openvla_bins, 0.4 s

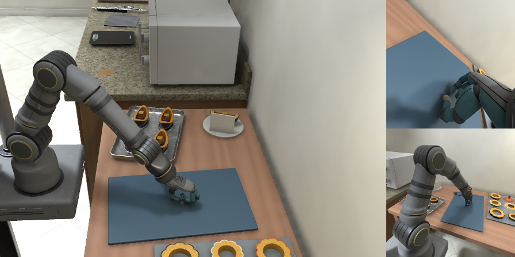R -29 222 1200, -5 82 58, 98 14 -11, 10, tips 14 23 90, 14 56 92, 5 37 62. Base. Camera 1746, 5 -82 -58

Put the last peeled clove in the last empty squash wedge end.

128 130 129 128 128 128 13 128 129 128 128 124 128 128 128 128 128 128 128
